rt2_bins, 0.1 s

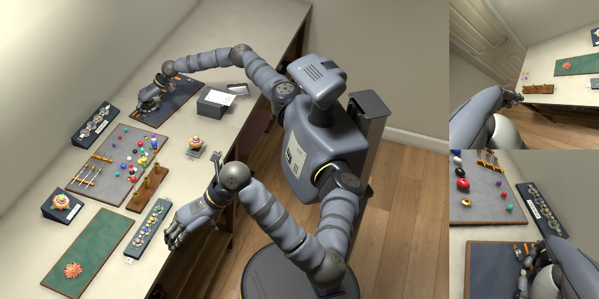R 512 -648 10, 4 0 -100, 100 7 4, 7, tips 18 31 107, 18 63 108, 6 43 74, -10 40 66, -22 39 59. L 531 300 374, 0 0 -100, -100 0 0, 96, tips 15 12 123, 21 -106 124, 4 -106 125, -13 -107 122, -28 -104 102. Base. Camera 676 1073 1420, -20 -69 -69, -96 27 1

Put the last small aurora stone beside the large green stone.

0 128 128 128 128 128 128 241 128 130 128 128 126 128 128 128 128 128 128 128 128 128 128 128 128 128 128 128 128 0 128 128 128 128 128 128 128 128 128 128 128 128 128 128 128 128 128 128
